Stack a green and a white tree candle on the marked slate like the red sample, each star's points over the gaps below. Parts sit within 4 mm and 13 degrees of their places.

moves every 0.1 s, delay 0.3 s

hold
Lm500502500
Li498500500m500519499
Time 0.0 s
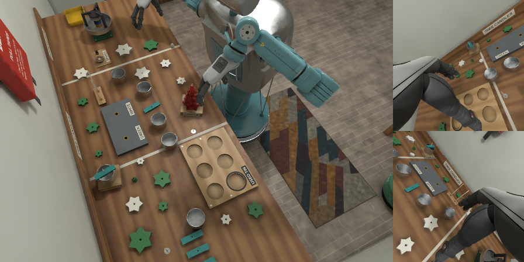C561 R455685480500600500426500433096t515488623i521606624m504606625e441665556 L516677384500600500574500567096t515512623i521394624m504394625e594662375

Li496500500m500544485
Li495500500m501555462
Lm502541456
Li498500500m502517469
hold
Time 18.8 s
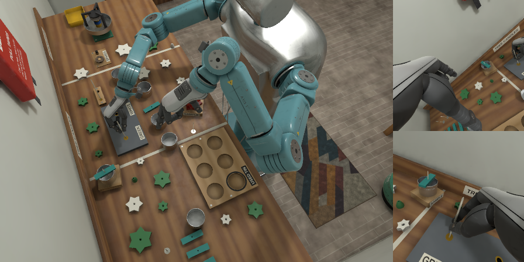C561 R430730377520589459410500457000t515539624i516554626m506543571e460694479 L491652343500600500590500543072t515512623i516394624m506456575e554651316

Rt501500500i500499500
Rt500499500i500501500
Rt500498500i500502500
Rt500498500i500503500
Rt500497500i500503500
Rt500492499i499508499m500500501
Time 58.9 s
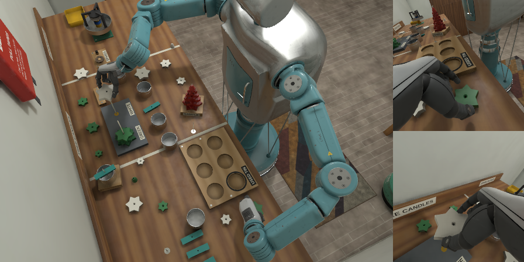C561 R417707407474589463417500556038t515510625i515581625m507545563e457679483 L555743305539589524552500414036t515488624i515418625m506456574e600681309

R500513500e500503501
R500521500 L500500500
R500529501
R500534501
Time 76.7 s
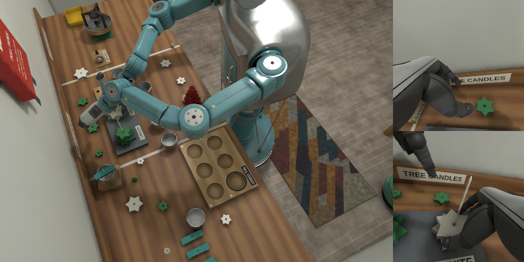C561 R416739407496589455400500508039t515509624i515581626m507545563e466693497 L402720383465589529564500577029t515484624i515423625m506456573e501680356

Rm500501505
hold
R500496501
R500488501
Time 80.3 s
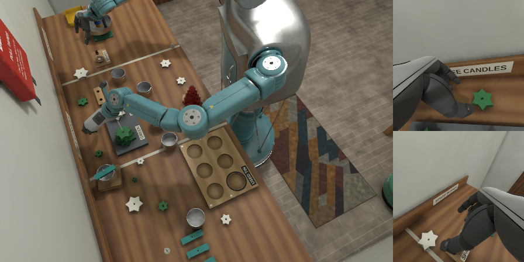C561 R382700474465589471437500577047t515504624i515589626m507544574e461673523 L400733384465589529564500577033t515486624i515420625m506456574e501685359

L492518507
L496518503
L499517501
L500513500
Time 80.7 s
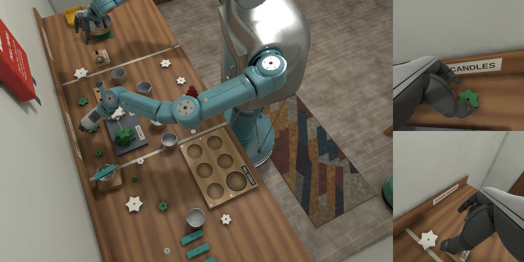C561 R382700474465589471437500577047t515504624i515589626m507544574e461673523 L394739390466589529564500576033t515486624i515420625m506456574e496688369

L500509500
L500505500
hold
hold
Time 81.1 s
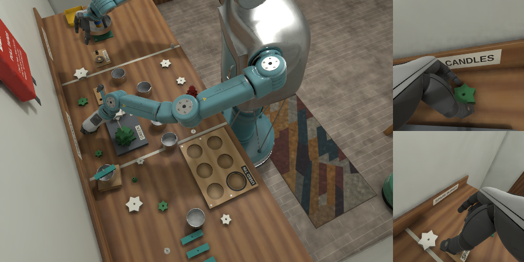C561 R382700474465589471437500577047t515504624i515589626m507544574e461673523 L393746390465589529564500576033t515486624i515420625m506456574e495691373

Rt500503500i500499500 Lt500497500i500503500
Rt500508500i500493500 Lt500494500i500505500
Rt500512500i500489500
Rt500501500i500501500 Lt500495500i500505500
Rt500505500i500496500m500500499 Lt500496500i500505500
Rt500499500m499500500 Lt500496500i500505500
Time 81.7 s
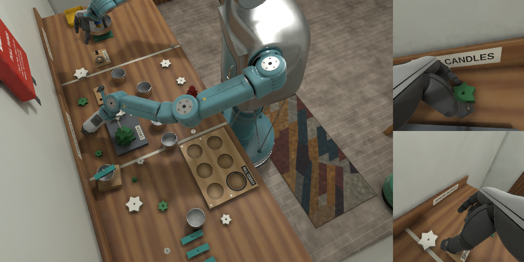C561 R382700474465589471437500577043t515507624i515587626m507544574e461673523 L393747390465589529564500577029t515484624i515423625m506456574e495692374

Rt500503500i500497500 Lt500500499i500501500
Rt501500500i500499500m500500501 Lt500496499i500504499m500500499
Rt500505499i500495499m500500499 Lt501492498i501508498m500500497
Rt500501500i500498500m501500500 Lt501489498i501510498
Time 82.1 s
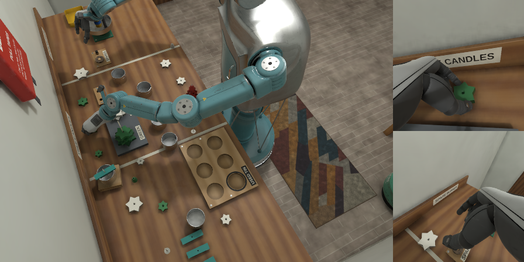C561 R382700474465589471437500577034t515513624i515581626m506544574e461673523 L393747390465589529564500577023t515480625i515427626m506456574e495692374

Rt500502500i500497500 Lm500500497
Ri500501500m500500501 Lm500500497
L500499500m500500497
R500500500501501500500 L500491500m500500497
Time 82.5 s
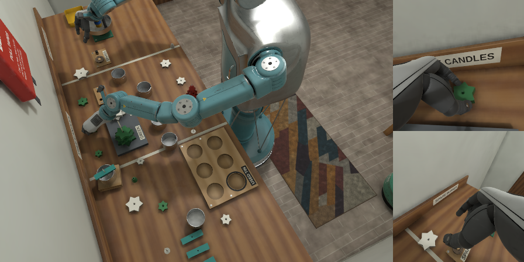C561 R382700474465589471437500577030t515516624i515577625m506543574e461673523 L393747390465589529564500577021t515479624i516429625m506456572e495692374

L501481499m500500497
L506472497500503500500e503485480
L511467494500506500500m500500497
L520465490500511500500
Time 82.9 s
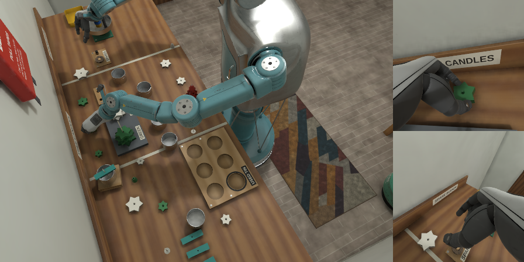C561 R382700474465589472437500578029t515516624i515578625m506543574e461673523 L393744390465589529564500577021t515478624i516429625m506456568e495691373

L526466488500515499500
L529466489501518499500m500499498
L528466495501519500500
L526467505500519500500
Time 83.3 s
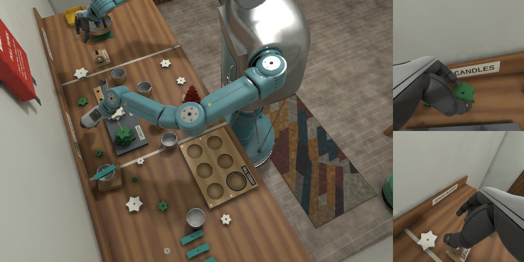C561 R382700474465589472437500578029t515516624i515578625m506543574e461673523 L400730387469589533573501569021t515478624i516429625m507456565e499685361

L522466514500519499500e512483484
L519466522500519499500e506482491
L516468527501518500500e501485497
L513475524501514500500
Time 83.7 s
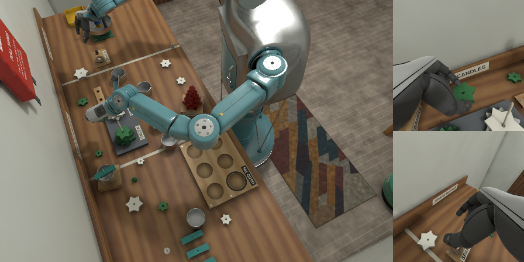C561 R382700474465589472437500578029t515516624i515578625m506543574e461673523 L411716387478589540588501547021t515478624i516429625m506455563e508680347

L509482517500510499500
L504491508500505499500
hold
hold
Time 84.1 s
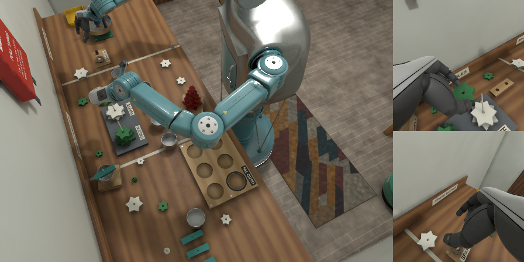C561 R382700474465589472437500578029t515516624i515578625m506543574e461673523 L418704397488589544597500526021t515478624i516429625m506455563e510674345

hold
B500500501
B500500511
B501501528
B501501544
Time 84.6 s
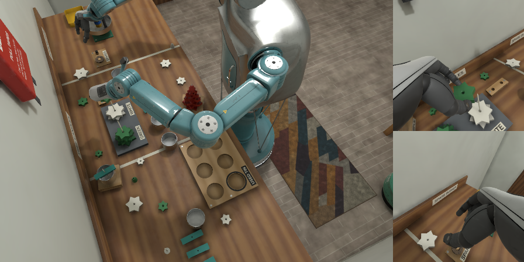C561 R382700474465589472437500578029t515516624i515578625m506543574e461673523 L419703398490589544597500523021t515478624i516429625m506455563e510673345

B501501553
B501501553
B501501544
L500500501 B501501527
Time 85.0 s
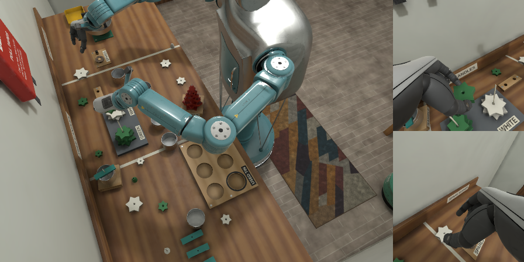C561 R381700455468589469430500571029t515516624i515578625m506543574e456673514 L425703383486589543595500533021t515478624i516429625m506455563e518673340

hold
hold
hold
hold
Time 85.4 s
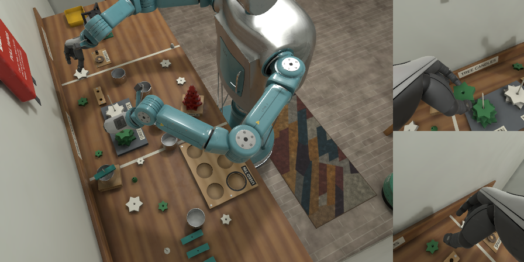C561 R383700432471589466422499563029t515516624i515578625m506543574e450673497 L435703366481589541590500543021t515478624i516429625m506455563e535673333

hold
R500509500i500499500
R500521500
R500536500
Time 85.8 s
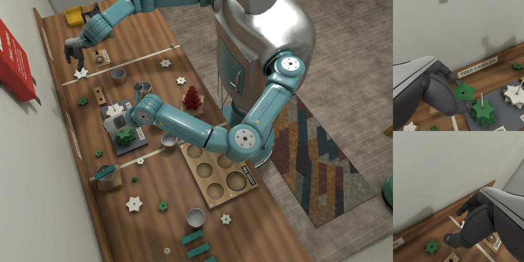C561 R383700433471589465423500563029t515516624i515578625m506543574e450673498 L435703367481589541590500543021t515478624i516429625m506455563e534673334

R500546499
R500552499
R501551499e504522501
R501540499e504516501
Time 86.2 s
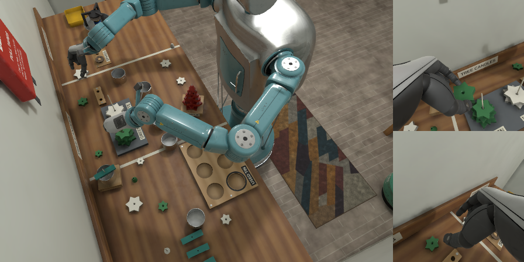C561 R383711433471589466423500563029t515516624i515577625m506543574e450677498 L435703367481589541590500543021t515478624i516429625m506455563e534673334

R500527500e503511500
R500514500
R500505500500499500500
hold
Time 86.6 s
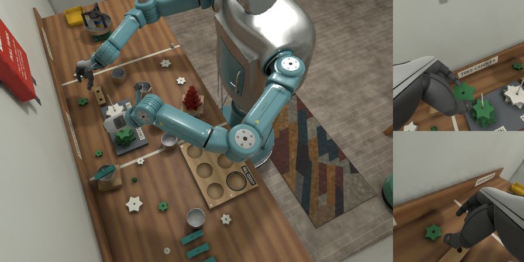C561 R383729433471589465423500563029t515516624i515577625m506543574e452686498 L435703367481589541590500543021t515478624i516429625m506455563e534673334

hold
hold
hold
hold
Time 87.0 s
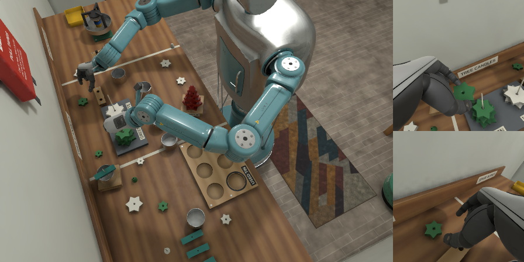C561 R383732433472589465422500563029t515516624i515577625m506543574e452688498 L435703367481589541590500543021t515478624i516429625m506455563e534673334

R500499501
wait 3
R495505493 L498503505
R489510486499501500500 L496505510
R486514482 L494507514
R486515483 L493506516
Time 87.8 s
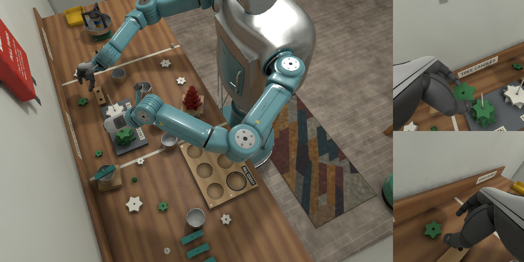C561 R383732433472589465422500563029t515516624i515577625m506543574e452688498 L435703367481589541590500543021t515478624i516429625m506455563e534673334

R490517487500500500500 L493505516
R493518492 L494505513
R497518496 L496505508
R499517499 L498505505
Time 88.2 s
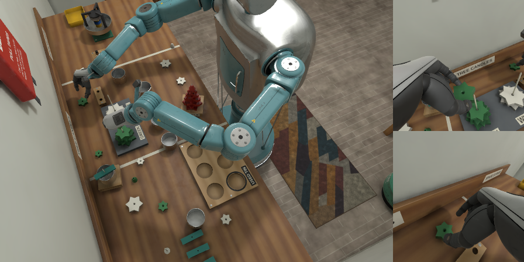C561 R378737427472589465423500563029t515516624i515577625m506543574e454689487 L432705372481589541590500543021t515478624i516429625m506455563e531674336

R500514500 L500506502
R500509500 L500508501500501500500
R500504500 L500511500
L500514500
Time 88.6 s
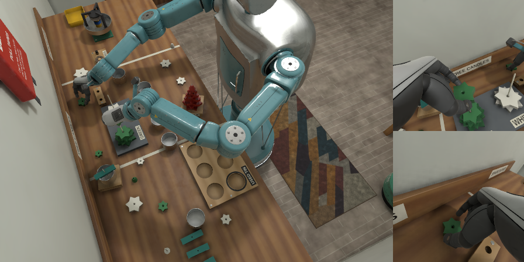C561 R376744424472589465423500563029t515516624i515577625m506543574e457692481 L431707376481589541590499543021t515478624i516429625m506455563e529675338

L500523500
L500532500e502513500
L500537500e502515501
L499535499e502516502
